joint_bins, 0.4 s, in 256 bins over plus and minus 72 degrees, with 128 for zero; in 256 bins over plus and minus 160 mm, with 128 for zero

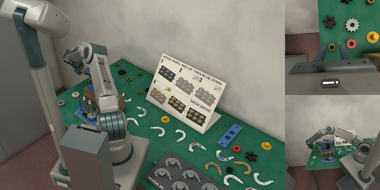R joints -30 68 29 63 -67 59 -77, 636 415 890, 45 -19 -87, -40 -91 0, 43. Torso joints 589. Base. Camera -633 -353 1971, 72 23 -66, 30 -95 -1

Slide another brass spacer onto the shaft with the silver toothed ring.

127 130 127 125 128 128 127 99 128 128 128 128
